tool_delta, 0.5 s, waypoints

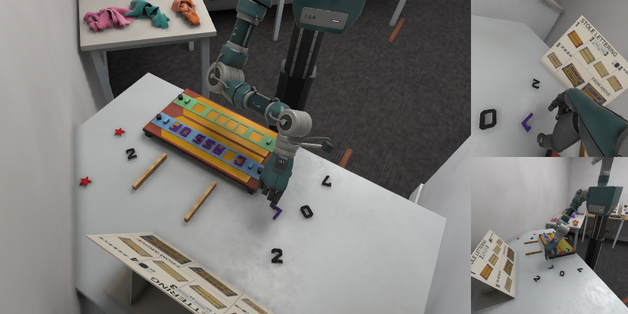R 170 833 502, -1 100 0, -36 0 -93, 32, tips 15 14 125, 15 79 126, 6 43 74, -10 40 66, -21 39 59. Base. Camera 886, 5 79 61, 100 -6 0

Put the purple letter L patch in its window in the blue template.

R523511542499501536499t500500500i500500500m500500500r500500500l501500500 B500500500
